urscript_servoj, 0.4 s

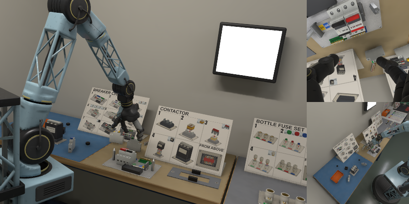R joints 3 11 8 128 0 18 -82, 635 49 152, 37 5 -93, 4 100 8, 83, tips 0 -54 176, 30 122 160, 0 52 178, -30 124 157. Torso joints 489. Base. Camera -426 -976 680, 74 63 -23, 66 -74 11
servoj([0.0482, 0.1998, 0.1321, 2.2353, -0.0051, 0.3210, -1.4315])
rq_move(115)
set_thumb([0.000, -0.054, 0.176])
set_index([0.030, 0.122, 0.160])
set_middle([0.000, 0.052, 0.178])
set_ring([-0.030, 0.124, 0.157])
set_torso([0.489])
set_base([0.000, 0.000, 0.0000])

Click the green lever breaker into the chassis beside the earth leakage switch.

servoj([0.0016, 0.2901, 0.1424, 2.1473, -0.0486, 0.2911, -1.6201])
set_thumb([0.000, -0.055, 0.176])
set_index([0.030, 0.126, 0.156])
set_ring([-0.030, 0.125, 0.157])
set_base([0.000, 0.000, 0.0002])
